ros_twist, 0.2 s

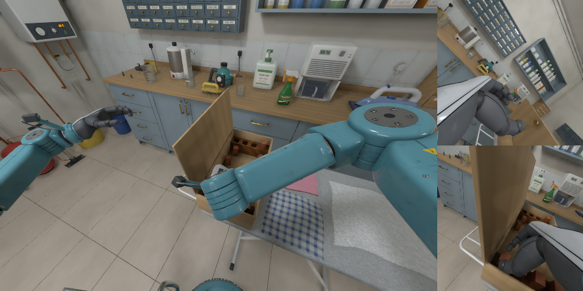R 384 61 980, 5 34 -94, 96 -29 -6, 11, tips 15 28 124, 15 66 125, 7 42 70. L 509 356 1147, -3 -99 13, -100 3 0, 47, tips 15 -16 124, 21 -78 126, 4 -78 125. Base. Head 6 43. Camera 141 8 1396, 73 7 -68, 10 -99 0

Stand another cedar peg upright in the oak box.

right_twist: {linear: {x: 0.015, y: -0.003, z: 0.050}, angular: {x: 0.00, y: 0.00, z: 0.00}}
right_gripper: {position: 0.011}
right_thumb: {thumb_x: 0.000, thumb_y: 0.000, thumb_z: 0.000}
right_index: {index_x: 0.000, index_y: 0.000, index_z: 0.000}
right_middle: {middle_x: 0.000, middle_y: 0.000, middle_z: 0.000}
left_twist: {linear: {x: 0.000, y: 0.000, z: 0.000}, angular: {x: 0.00, y: 0.00, z: 0.00}}
left_gripper: {position: 0.047}
left_thumb: {thumb_x: 0.000, thumb_y: 0.000, thumb_z: 0.000}
left_index: {index_x: 0.000, index_y: 0.000, index_z: 0.000}
left_middle: {middle_x: 0.000, middle_y: 0.000, middle_z: 0.000}
cmd_vel: {linear: {x: 0.000, y: 0.000}, angular: {z: 0.00}}
head: {pan: 0.00, tilt: 0.00}
